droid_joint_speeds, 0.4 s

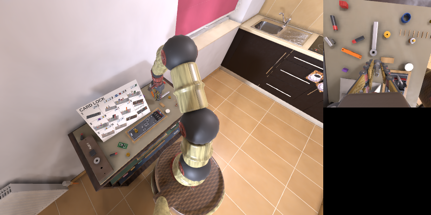R joints 12 22 29 91 0 37 57, 592 -122 88, 0 0 -100, -94 -35 0, 21. Torso joints 253. Base. Camera 40 156 901, 47 -26 -84, -49 -87 0

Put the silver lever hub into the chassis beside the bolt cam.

[-0.12, -0.24, 0.08, 0.27, -0.01, -0.13, -0.59, 0.91, 0.000, 0.000, 0.000, 0.000]
